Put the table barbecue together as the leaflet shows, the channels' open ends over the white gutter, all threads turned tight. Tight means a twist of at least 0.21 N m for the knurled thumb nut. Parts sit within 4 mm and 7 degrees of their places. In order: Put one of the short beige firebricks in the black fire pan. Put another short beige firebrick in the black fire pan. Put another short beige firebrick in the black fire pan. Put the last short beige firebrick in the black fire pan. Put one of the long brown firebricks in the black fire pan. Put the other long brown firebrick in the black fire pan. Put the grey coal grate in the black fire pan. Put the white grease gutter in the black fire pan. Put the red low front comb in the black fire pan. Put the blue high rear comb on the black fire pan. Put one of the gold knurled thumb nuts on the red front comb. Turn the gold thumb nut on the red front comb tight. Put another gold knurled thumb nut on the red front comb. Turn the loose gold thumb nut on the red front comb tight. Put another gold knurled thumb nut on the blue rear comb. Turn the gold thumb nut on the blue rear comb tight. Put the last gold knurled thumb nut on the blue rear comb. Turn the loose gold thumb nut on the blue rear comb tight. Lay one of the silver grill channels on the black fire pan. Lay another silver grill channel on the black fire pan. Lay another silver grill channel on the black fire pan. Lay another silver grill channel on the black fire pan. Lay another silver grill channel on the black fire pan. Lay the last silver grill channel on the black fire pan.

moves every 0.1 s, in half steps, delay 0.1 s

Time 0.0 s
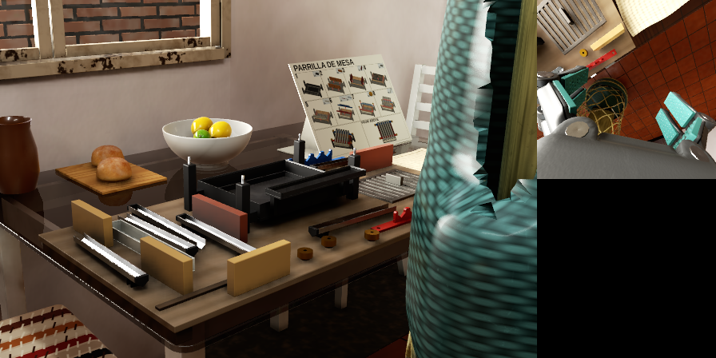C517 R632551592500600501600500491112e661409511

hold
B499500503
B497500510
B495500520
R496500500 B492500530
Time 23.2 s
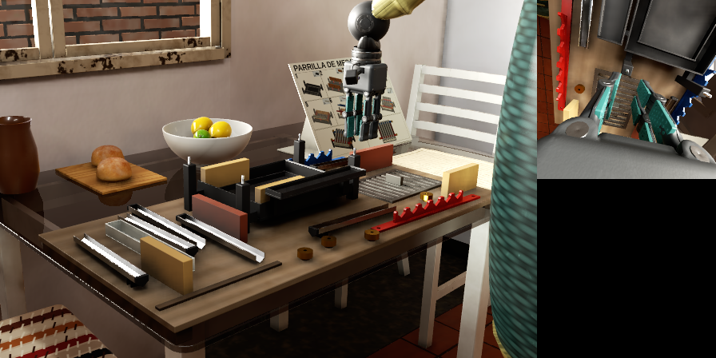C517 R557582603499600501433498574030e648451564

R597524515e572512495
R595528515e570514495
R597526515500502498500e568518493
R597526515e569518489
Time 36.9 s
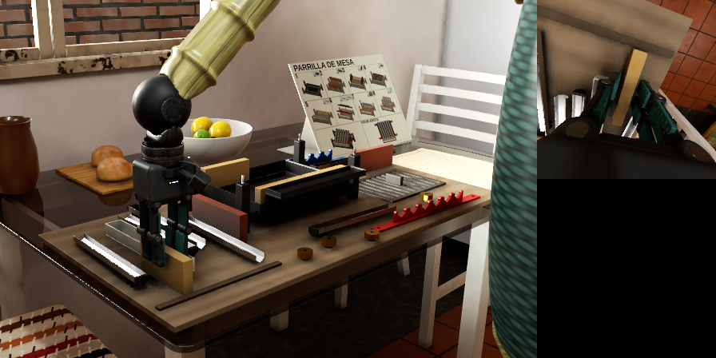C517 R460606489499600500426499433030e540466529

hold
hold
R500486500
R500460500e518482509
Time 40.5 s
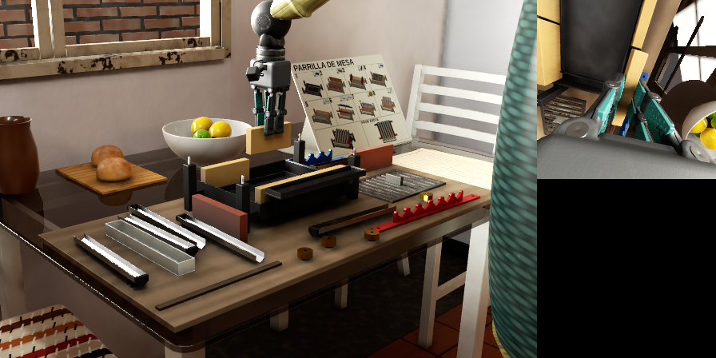C517 R501582612500600501433499574018e593461564

hold
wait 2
R498496498
hold
hold
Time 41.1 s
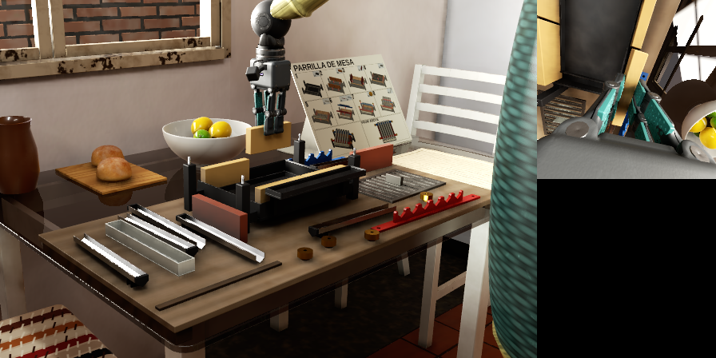C517 R501582612500600501433499574018e593461564

hold
R500502498500498500500
R500506498
R500516498
R500524498
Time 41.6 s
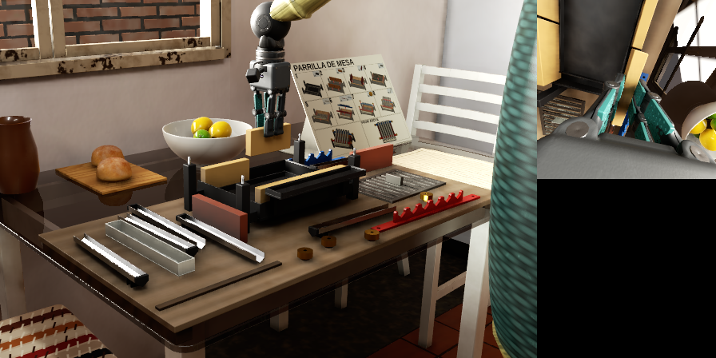C517 R501584612500600501432499573018e592462564

R500530498
R500534498
R500536498
R500534500
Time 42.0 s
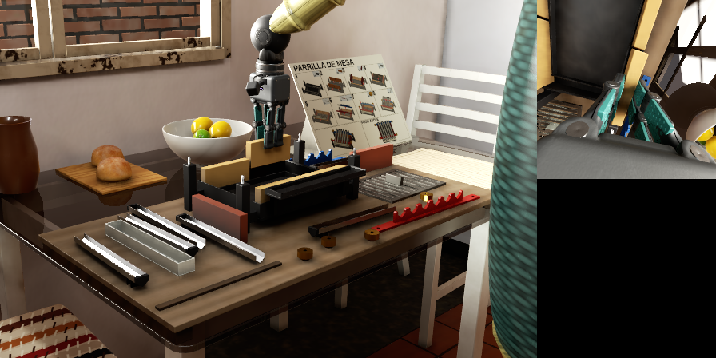C517 R501591612500600501432499573018e590465565

R500530500
R500526498
R500518500
R500510500
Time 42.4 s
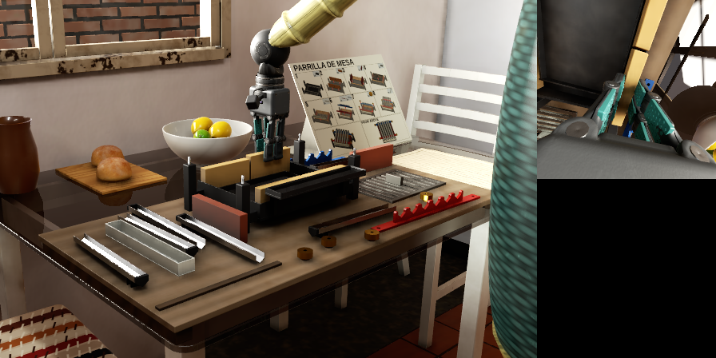C517 R501598612500600501432499573018e588469566

hold
hold
hold
hold
R500502498500500502512
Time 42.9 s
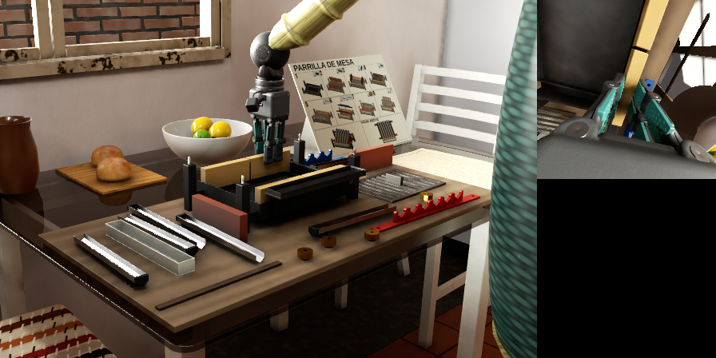C517 R501599612500600502432499573018e587469566

hold
hold
hold
R500492500e508502504
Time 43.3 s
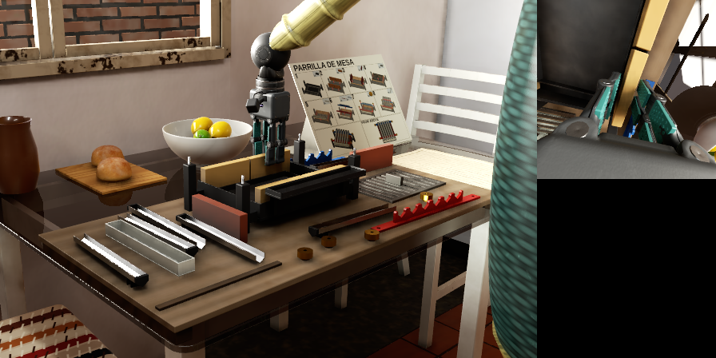C517 R501599612499600502432498573030e588469567

R500480500
R496464492500504500500
R491448478500512500500
R482448451500530498500
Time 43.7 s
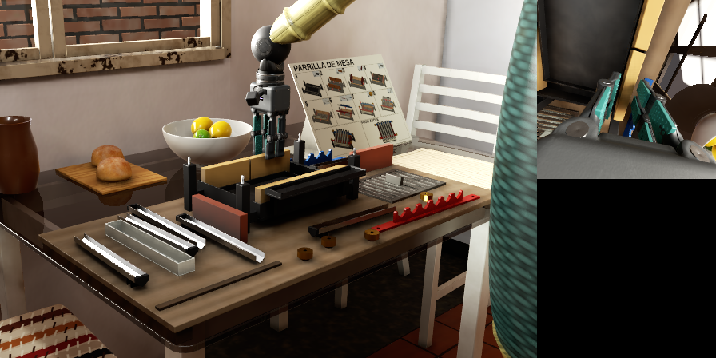C517 R501594611499600501434498575030e589468566

R472468423500550498500
R464484406500562500500
R463490402500566500500
R465490402498566498500
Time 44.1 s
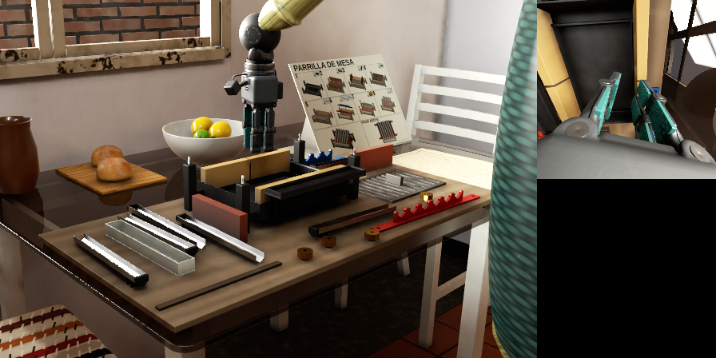C517 R494588594500600502467498594030e582456556

R465490400498566498500e441458431
R463488400500564500500
R465488400498564500500
R465488400498566500500
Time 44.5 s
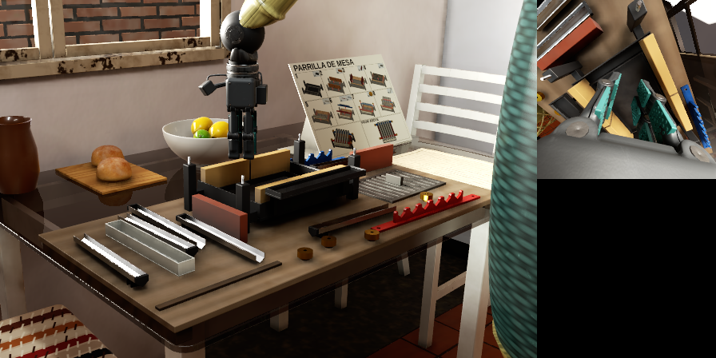C517 R486586573500600502516498599030e569446540

R463490402498566500500
R466492408500562500500
R472492421500554500500
R477494437498542500500
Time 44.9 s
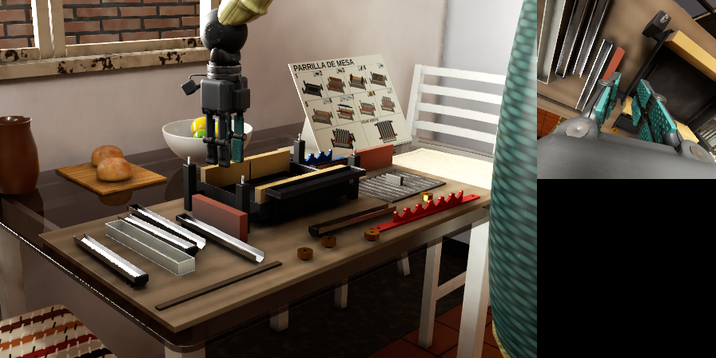C517 R478584550500600501563499577030e554438516

R484496457498528500500
R491500476498516500500
hold
hold
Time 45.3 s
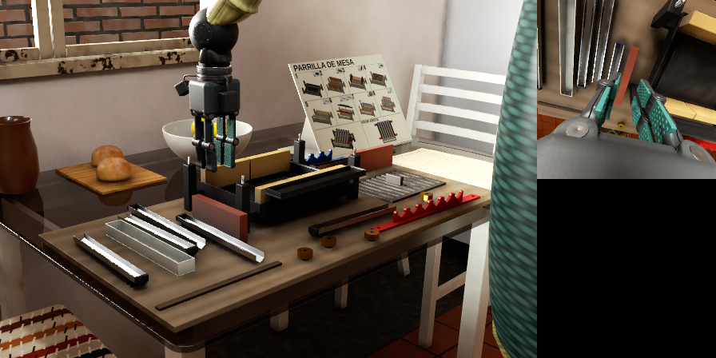C517 R476583544500600500574500567030e551437510

R500500500500500500500
hold
R500500498
R500506498
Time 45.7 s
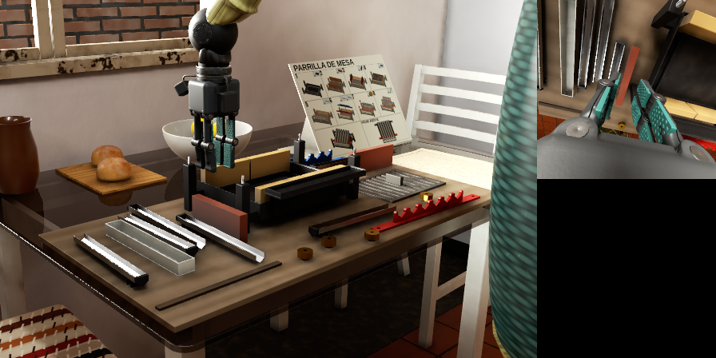C517 R476583544500600500574500567030e550437510

R502520500
R500532500
R500540500
R500542500
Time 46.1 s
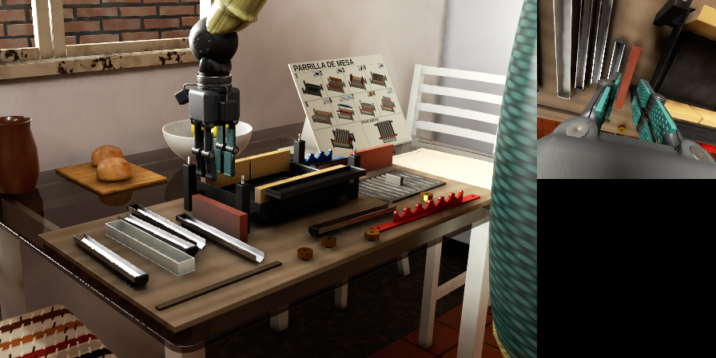C517 R476589544500600500574500567030e548440511

R500542500
R500542500
R500542500
R500540500
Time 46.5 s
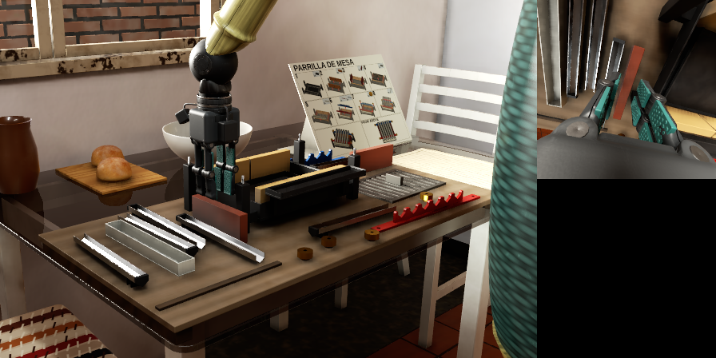C517 R476598544501600500574500568030e545444513

R500534500
R500526500
R500518500
R500510500
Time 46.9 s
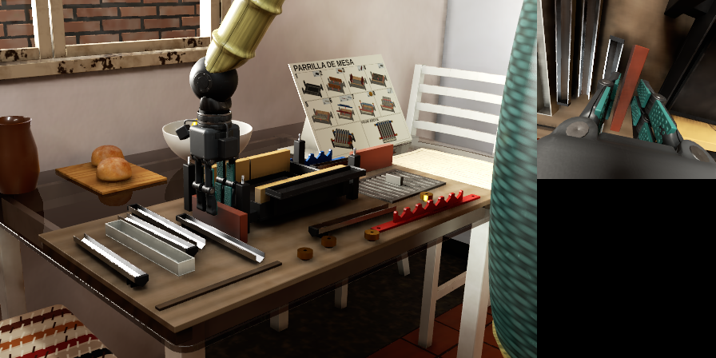C517 R476605544500600500574500568030e541449514

hold
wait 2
R500500498500500500470
hold
hold
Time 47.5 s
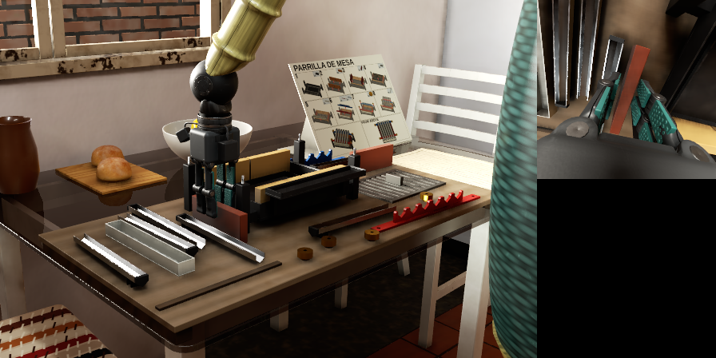C517 R476606544500600500574500568027e541450515

hold
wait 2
R500486500
R500464500
R500438500
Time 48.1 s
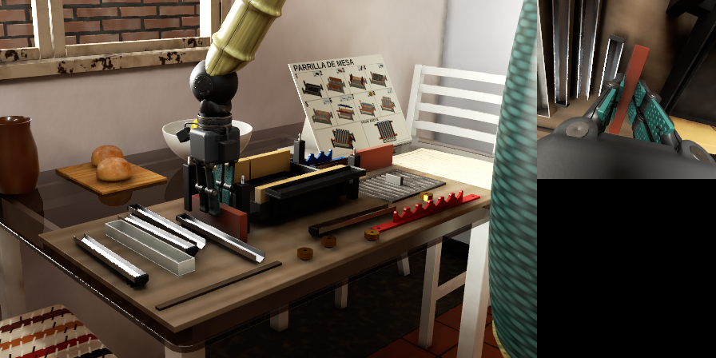C517 R476604544500600500574500568018e542448514

R500414498
R500406498e541446482
R500404500e541448484
R502412504e541454486
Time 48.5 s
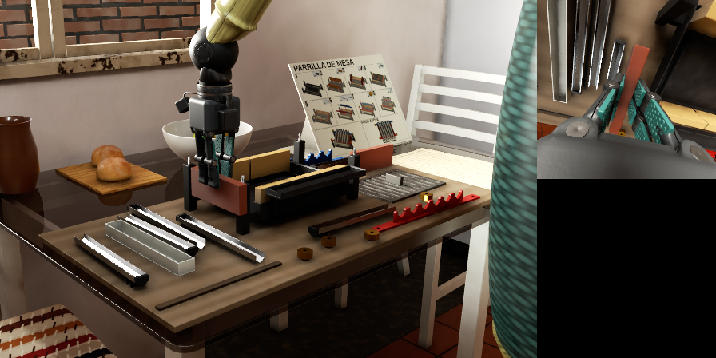C517 R476589544500600500574500567018e548440511

R504418510e537460490
R507440528e532476506
R511466555e525496527
R517496573e518514545
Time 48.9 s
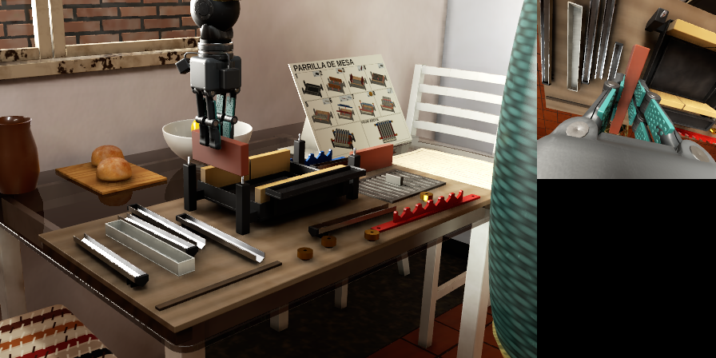C517 R477571548500600500574500568018e557431511

R518512583e513522553
R517526571e504528546
R510542545e492532536
R505546524e485530523
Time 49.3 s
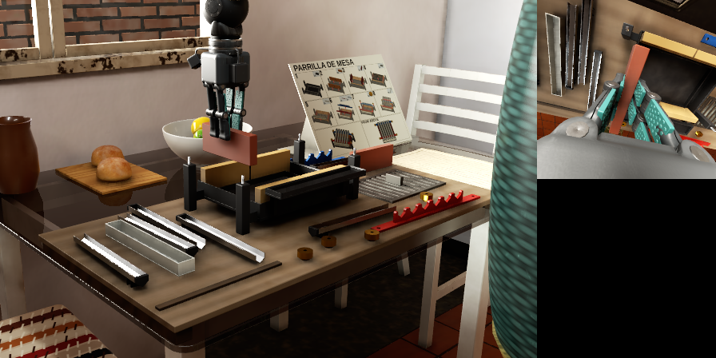C517 R480574563500600500574500568018e559436520

R501536512e487522513
R502520506e494512508
Re498504502
hold
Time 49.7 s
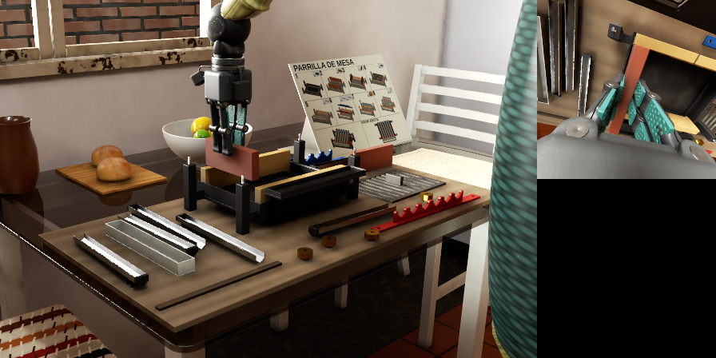C517 R481582567500600500574500567018e557441524

hold
R500498498
R500500498
R500504498498498500500
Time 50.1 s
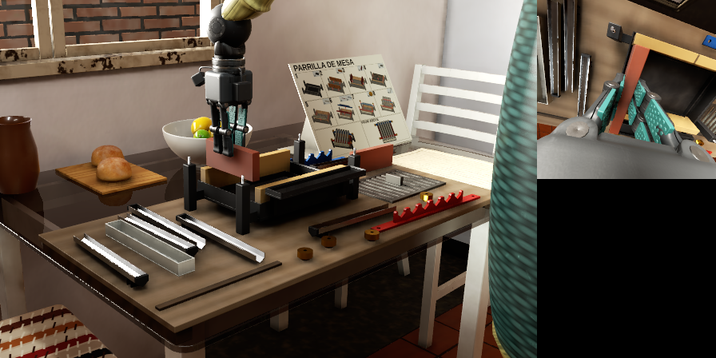C517 R481582567500600500574500567018e556441524

R500510498
R500520500
R500526500
R500532498
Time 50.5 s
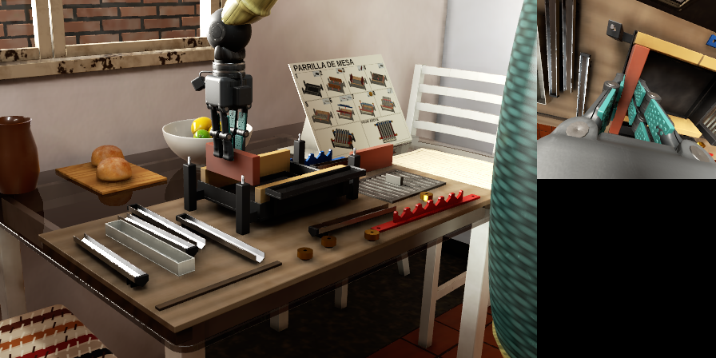C517 R481586567500600499573500568018e555444525

R500536498
R500536500
R500532500
R500530498
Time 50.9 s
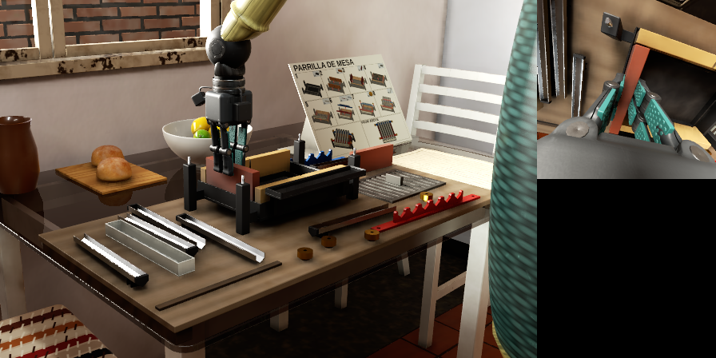C517 R481593567500600500573500568018e553447526

R500522498
R500514498
R500506498
R500502500
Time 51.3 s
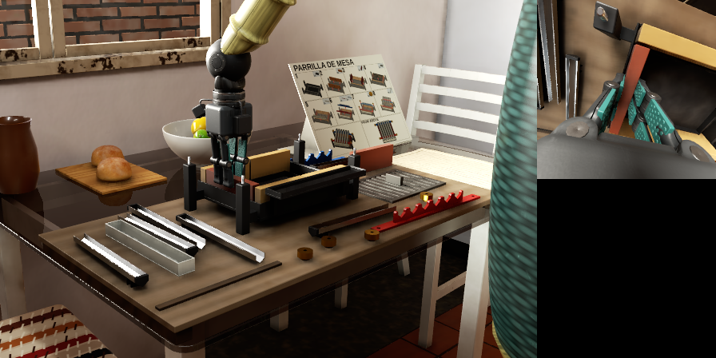C517 R481599567500600500573500568018e551450528

hold
hold
R500502498498500500512
hold
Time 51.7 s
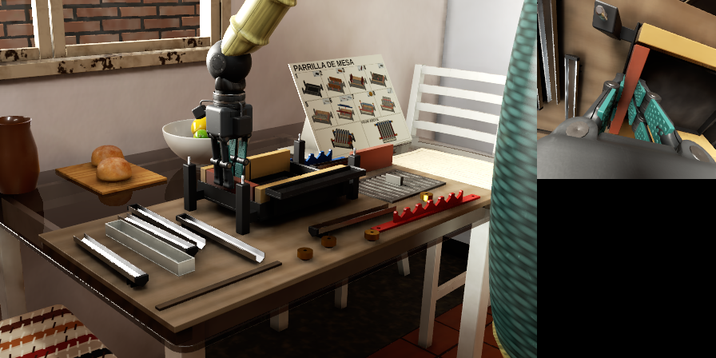C517 R481599567500600500573500568018e551451528

hold
R500498500
R500490500
R500480500
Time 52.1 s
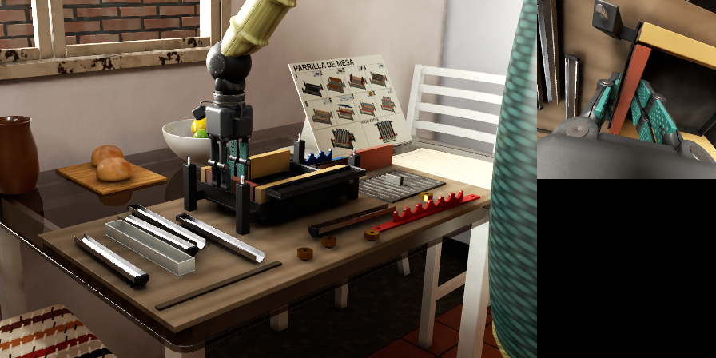C517 R481599567500600499573501568030e551451528

R500468500
R500456498
R513458513500492500500
R536474536500480500500
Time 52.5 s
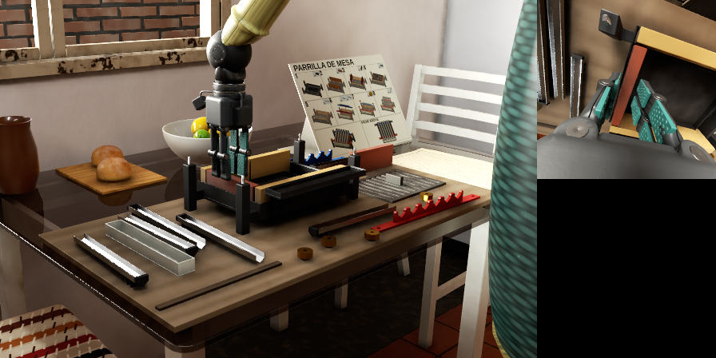C517 R481591567500600499573501569030e555446527

R559490559500472500500
R569492571500466500500
R573488574500464500500e577498564
R573486574502462500500e579500562
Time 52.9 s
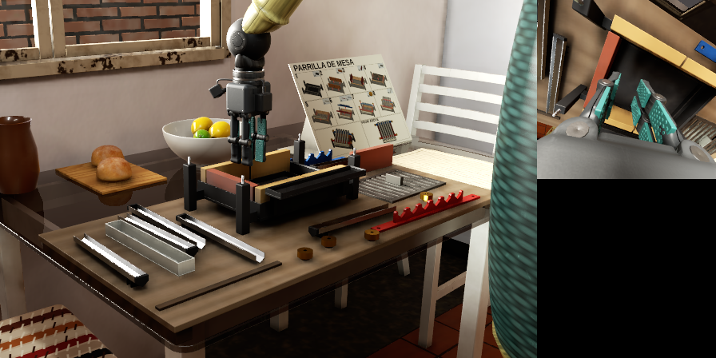C517 R492589578500600499559501581030e565445535

R575488574502462500500
R575490574500462500500
R572488576500464500500
R572488576502464498500
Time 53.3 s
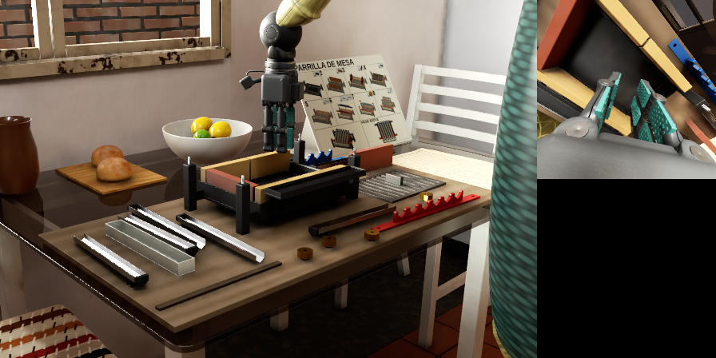C517 R508586594500600500533500594030e582445548

R575488574502462498500
R573488572500462500500
R573494574500464500500
R573502574502464500500
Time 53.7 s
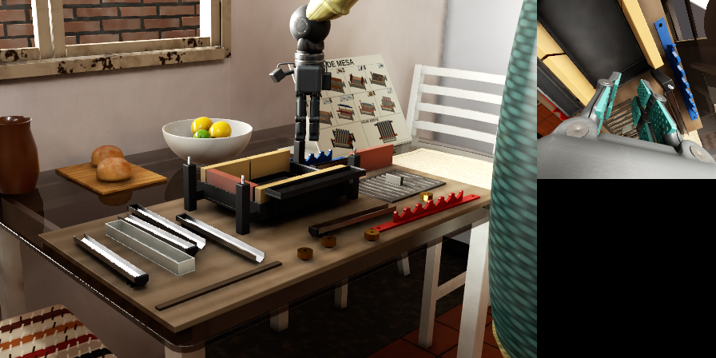C517 R524584611501600500505500600030e600448558

R571512571502462500500e572536540
R571522571502462500500e570546541
R573528572500464500500
R573530572500464500500
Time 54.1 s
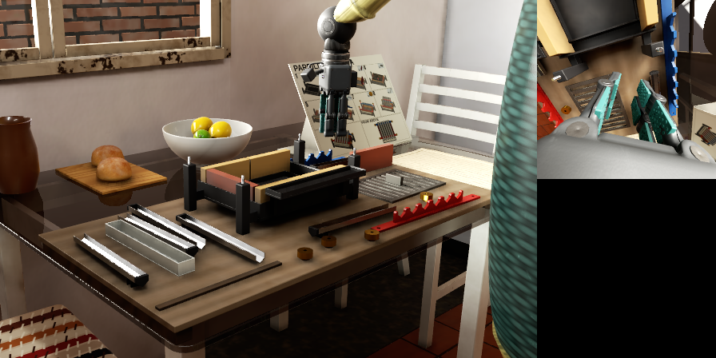C517 R540586627500600501477499597030e616456567

R571528571502464500500
R569526569502464500500
R565524563502468500500
R557522557502472500500
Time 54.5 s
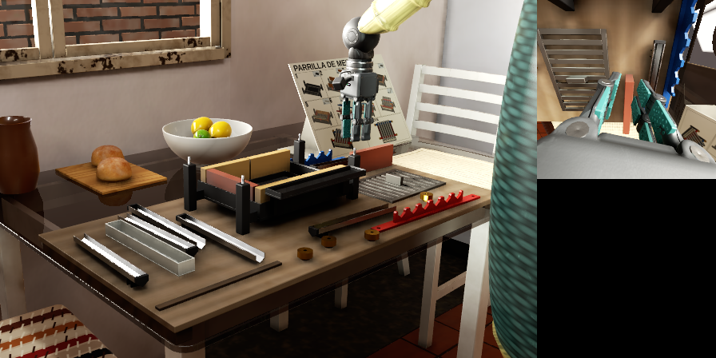C517 R556592643500600500452500588030e628466574

R544518546502478500500
R531512530502484500500
R517504517502490500500e516516507
Re508508504
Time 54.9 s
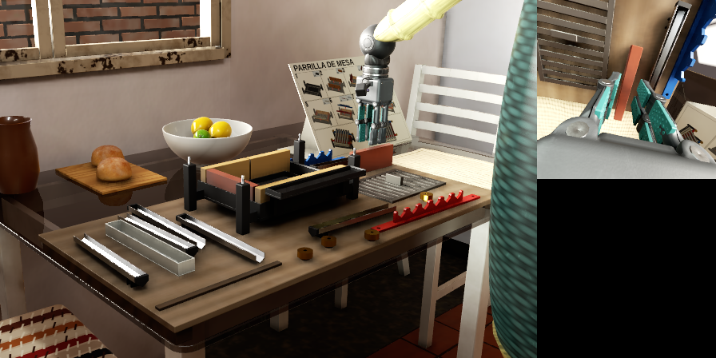C517 R567597653500600501436499577030e636475577

hold
hold
hold
R498512498
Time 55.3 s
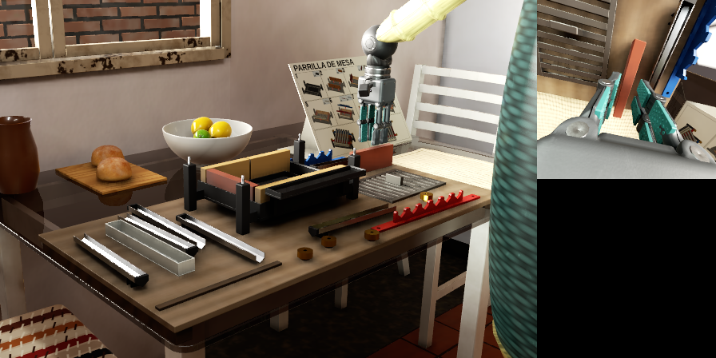C517 R567597654500600501436499577030e636475577

R498526496
R498532498
R498528498
R498520498
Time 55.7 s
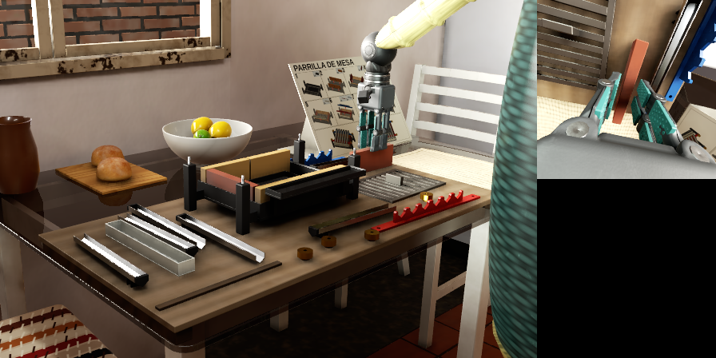C517 R567602654500600501436499577030e635477578

R498512498
R500504500
R500502498
hold
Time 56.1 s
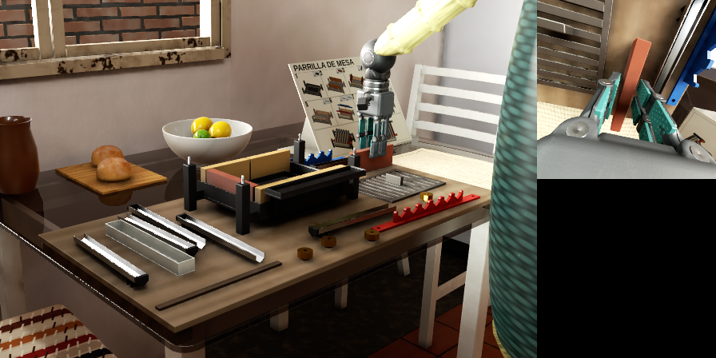C517 R567605654500600501436499577030e633479579

hold
R500498498500500500470
hold
hold
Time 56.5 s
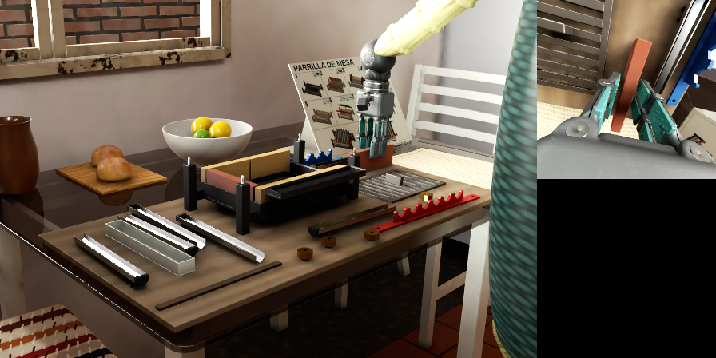C517 R567605653500600501436499577028e633479579

R498498500
R498496500
R500482500
R496466496500502500500
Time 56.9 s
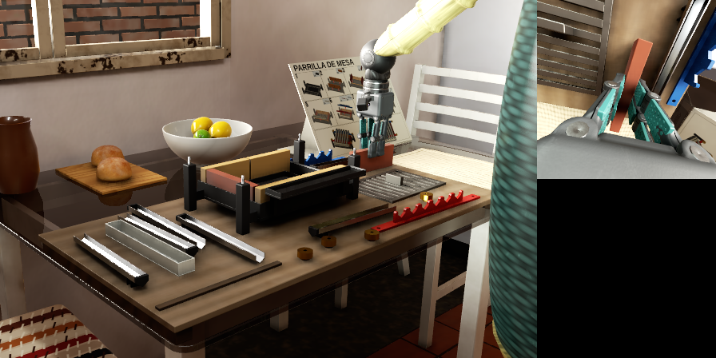C517 R567605654500600501436499577018e633479579

R483450477500518500500
R466440458500534498500
R453430446500546498500e473434471
R447424439500552498500
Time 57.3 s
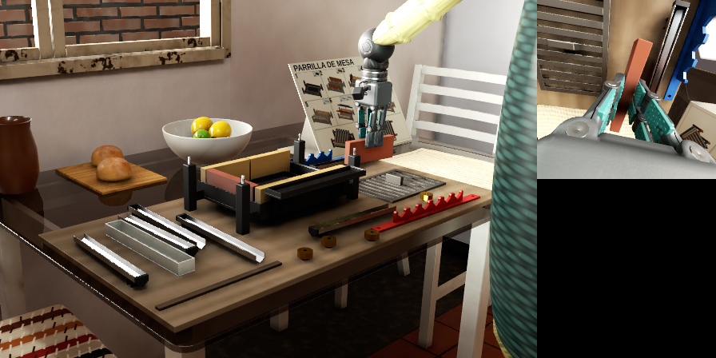C517 R562595648500600501450499587018e631467574

R447422435500554500500
R449422437500554500500
R451426440498554500500
R449430439498556500500
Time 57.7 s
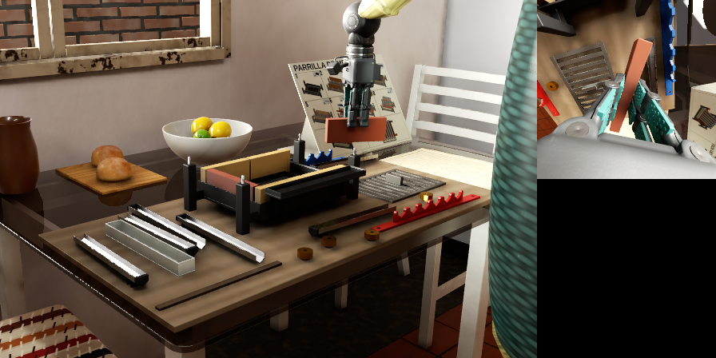C517 R552581636500600502484498599018e625455567

R445450433498558500500
R439468429498562498500
R439484429500564498500e426458450
R439490429500564500500
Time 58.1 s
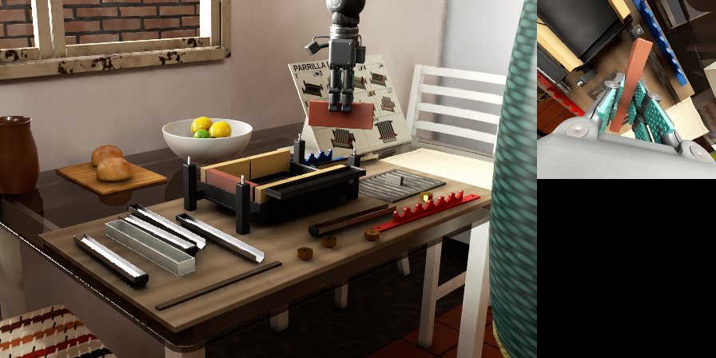C517 R539570621501600501533499594018e608439554

R445500433500560500500
R451512440500554500500
R464536456500538500500
R479556475498520500500
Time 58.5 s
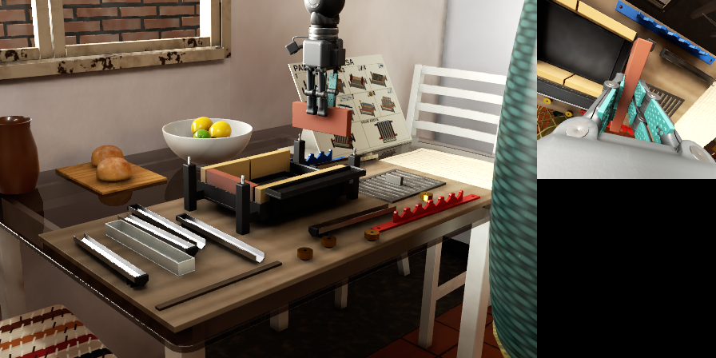C517 R528571608501600501567499574018e596435546

R492552492498510502500
R498536498
R500514498
hold
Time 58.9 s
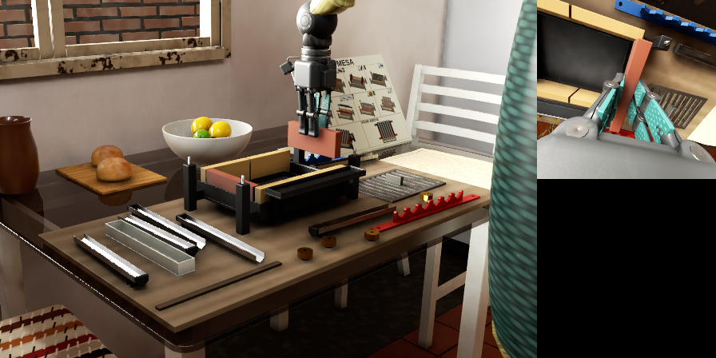C517 R526582605501600500574500567018e589440547

hold
hold
hold
hold
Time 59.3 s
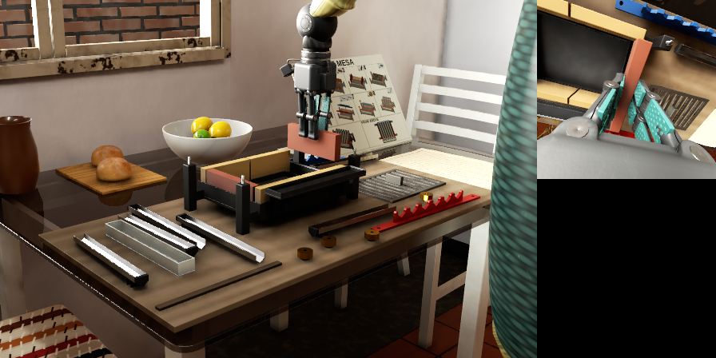C517 R526582605500600500574500567018e589440547

R500500498502498500500
R500506498
R500516498500498502500
R500524500
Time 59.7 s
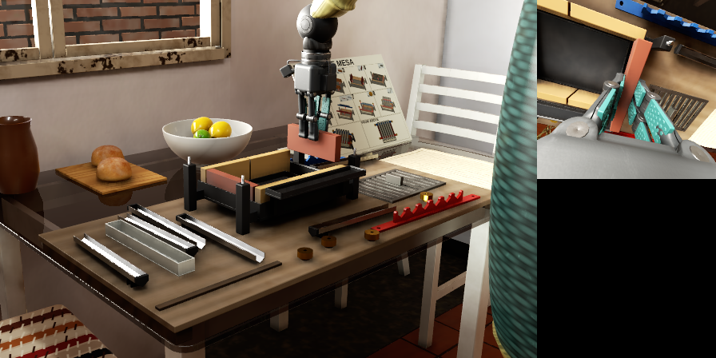C517 R526583605500600501573499568018e588440547

R500530500500500500500
R500534500
R498534498
R500534498
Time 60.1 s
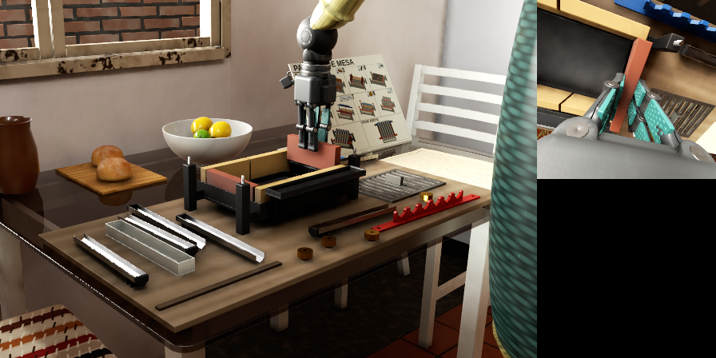C517 R526590606500600501573500568018e587444550

R500530498
R500524500
R500516498
R500512498
